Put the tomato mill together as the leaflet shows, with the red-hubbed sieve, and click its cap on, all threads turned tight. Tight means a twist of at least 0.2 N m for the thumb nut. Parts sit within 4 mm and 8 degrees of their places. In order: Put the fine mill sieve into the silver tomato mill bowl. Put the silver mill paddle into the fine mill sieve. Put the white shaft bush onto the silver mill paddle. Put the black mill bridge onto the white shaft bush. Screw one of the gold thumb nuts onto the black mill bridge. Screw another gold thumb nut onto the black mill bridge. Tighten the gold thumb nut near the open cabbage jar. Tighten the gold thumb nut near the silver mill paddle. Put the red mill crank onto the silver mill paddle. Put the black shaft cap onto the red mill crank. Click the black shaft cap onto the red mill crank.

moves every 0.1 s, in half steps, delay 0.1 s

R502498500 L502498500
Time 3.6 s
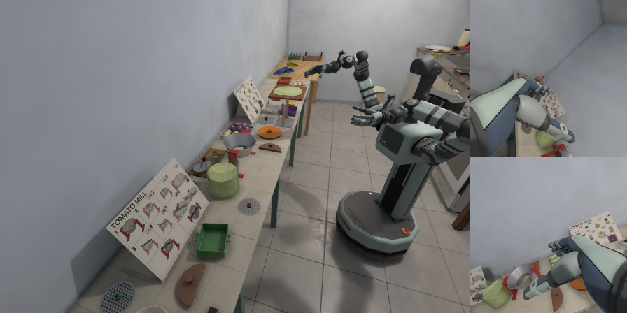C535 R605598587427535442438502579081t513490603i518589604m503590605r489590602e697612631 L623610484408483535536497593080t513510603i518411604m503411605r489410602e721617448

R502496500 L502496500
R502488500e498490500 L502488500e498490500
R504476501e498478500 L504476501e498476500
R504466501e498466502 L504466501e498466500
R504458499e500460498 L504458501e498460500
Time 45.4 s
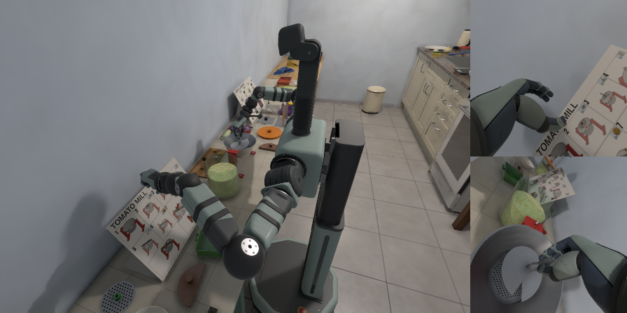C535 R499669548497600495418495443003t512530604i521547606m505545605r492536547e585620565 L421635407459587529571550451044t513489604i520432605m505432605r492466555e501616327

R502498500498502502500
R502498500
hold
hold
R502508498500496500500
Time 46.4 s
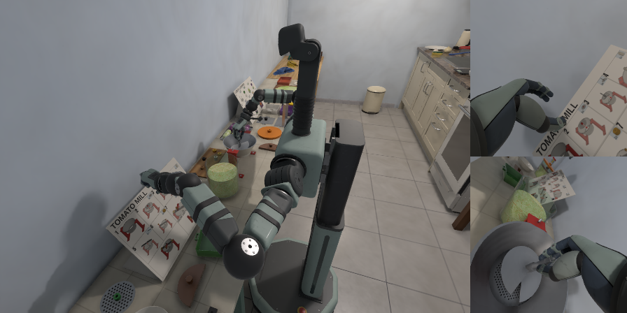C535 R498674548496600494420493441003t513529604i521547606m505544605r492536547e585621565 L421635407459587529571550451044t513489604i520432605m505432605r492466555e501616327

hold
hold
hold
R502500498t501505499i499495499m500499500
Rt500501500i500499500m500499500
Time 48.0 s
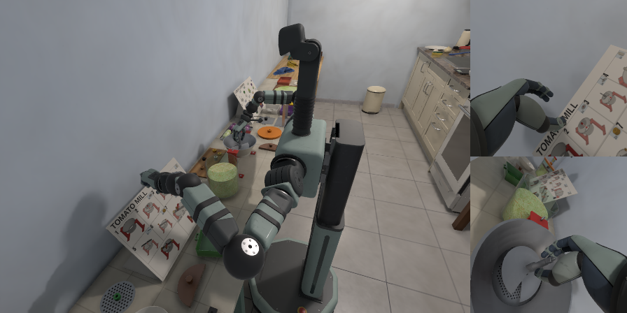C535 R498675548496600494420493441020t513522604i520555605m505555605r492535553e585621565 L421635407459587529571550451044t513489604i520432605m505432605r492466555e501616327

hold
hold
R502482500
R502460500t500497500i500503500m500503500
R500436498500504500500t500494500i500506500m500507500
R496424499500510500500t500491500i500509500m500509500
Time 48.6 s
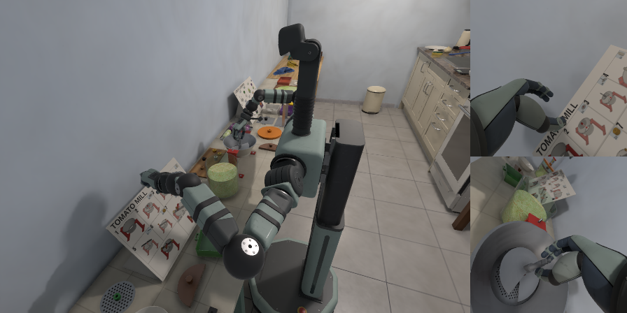C535 R498670548496600494419493441022t512522604i520557605m505556605r492534555e585620565 L421635407459587529571550451044t513489604i520432605m505432605r492466555e501616327

R482432502500530500500
R470454502502552498500
R464480503502562498500
R462498505500564500500
R462508505500566500500
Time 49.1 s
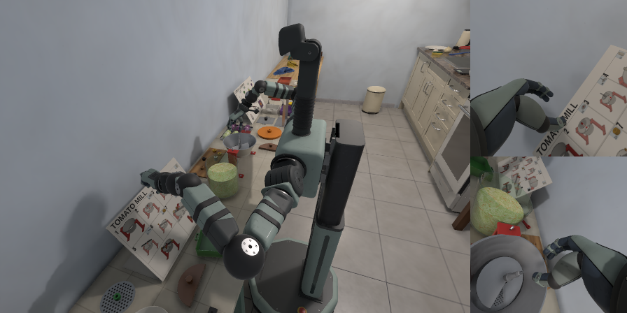C535 R490658549495600497402495483038t512514604i520565605m505564605r492534555e582615565 L421635407459587529571550451044t513489604i520432605m505432605r492466555e501616327

R462510505500566498500
R462508504500564498500e439468500
R462508504500564498500
R462510504500564498500
R462508504500566498500
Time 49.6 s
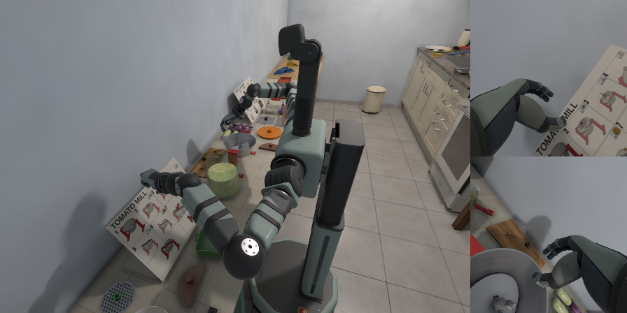C535 R480661551496600500409497541038t512514604i520565605m505564605r492534555e565606564 L421635407459587529571550451044t513489604i520432605m505432605r492466555e501616327

R462508504500566498500e398428459
R462508504500566498500e395418441
R463506507500566500500e396424427
R464510505498566500500e395438415
R464514505498566500500e398458408
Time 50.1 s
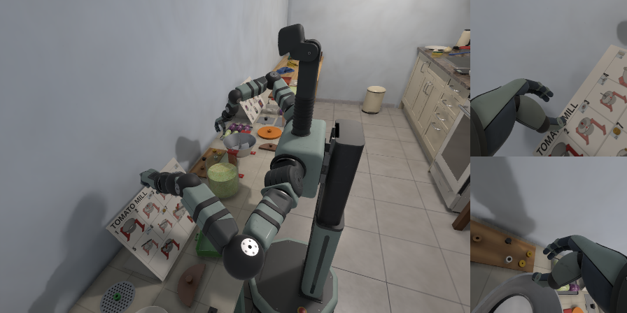C535 R470663552499600501444498583038t512514604i520565605m505564605r492534555e538587548 L421635407459587529571550451044t513489604i520432605m505432605r492466555e501616326

R462522505498564498500e397482404
R463542507498564498500e395510405
R465564507498562500500e398538408
R472592504500546500500e415566433
R482610504500528500500
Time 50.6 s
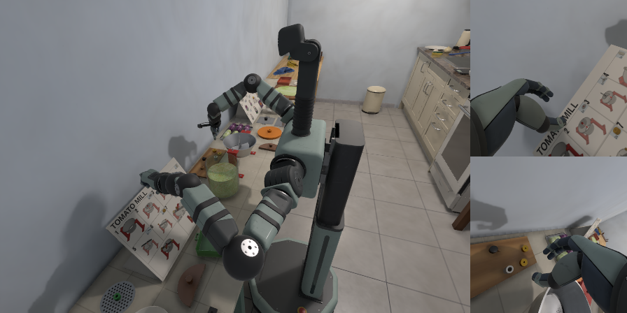C535 R460675554500600500499500600038t512514604i520565605m505564605r492534555e512592526 L421635406459587529571550451044t513489604i520432605m505432605r492466555e501616327

R495608503500514502500
R502590502
R504562501
R504540499
R502518500
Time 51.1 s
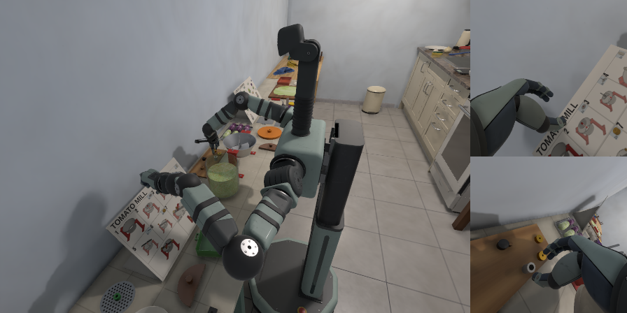C535 R458699554500600500508500600038t512514604i520565605m505564605r492534555e505607524 L421635407459587529571550451044t513489604i520432605m505432605r492466555e501616326

R502506502
hold
hold
hold
hold
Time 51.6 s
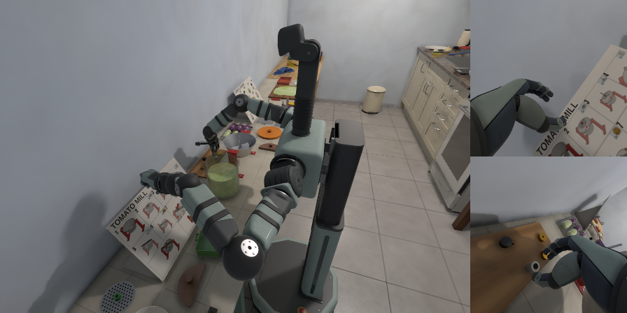C535 R458700554500600500508500600038t512514604i520565605m505564605r492534555e505608524 L421635407459587529571550451044t513489604i520432605m505432605r492466555e501616326

R507512505
R512526508498500500500
R512532508
R507532507
R505528505
R504522501
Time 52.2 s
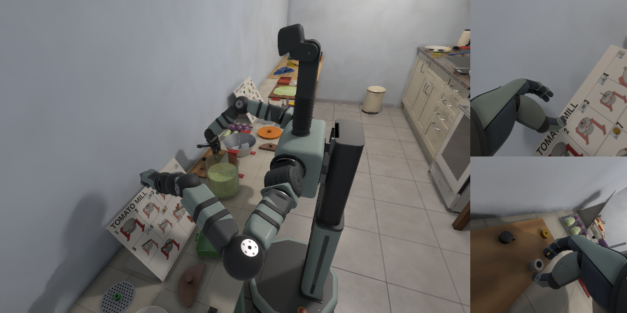C535 R460707555500600500508500600038t512514604i520565605m505564605r492534555e504613525 L421635407459587529571550451044t513489604i520432605m505432605r492466555e501616326

R502514500
R502510500
R502504502
hold
Rt500502500i500499500m500499500
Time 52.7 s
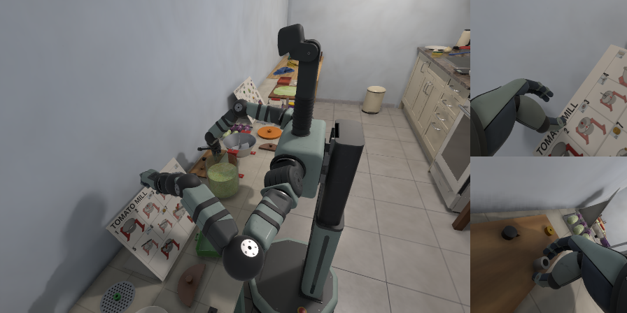C535 R460711555500600500508500600038t512514604i520565605m505564605r492534555e504615525 L421635406459587529571550451044t513489604i520432605m505432605r492466555e501616326

Rt500505500i500495500m500495500
Rt500508500i500492500m500492500
Rt500511500i500490500m500490500
Rt500501500i499500500m501500500
Rt501505499i499498499m500498499r500500499
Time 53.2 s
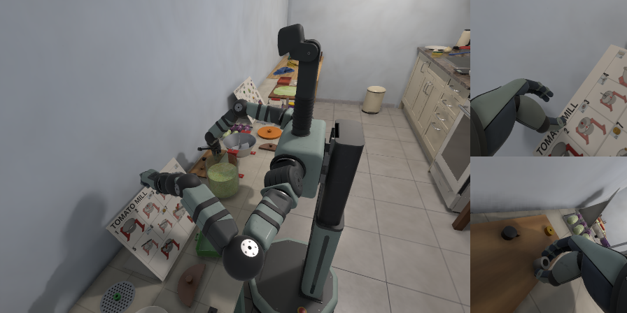C535 R460711555500600500508500600020t513523604i520556605m505556605r492534555e504615525 L421635406459587529571550451044t513489604i520432605m505432605r492466555e501616326

Rt500499500i500498500m500498500r500499500
Rt500502500
Rt500502501m500496501r500500501
Ri500497500
Rt500499500i499500500m500501500
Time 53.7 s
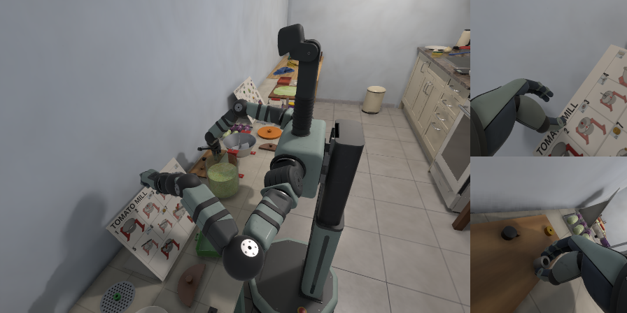C535 R460710555500600500508500600018t513524605i520554605m505553606r492534556e504615525 L421635406459587529571550451044t513489604i520432605m505432605r492466555e501616326

Rt500503499i499498500m500499499r500500499
Rt501508498i499496499m500497498r500500497
Rt501509498
Rt501509498i500495499m500495499
Ri500494499r500500498
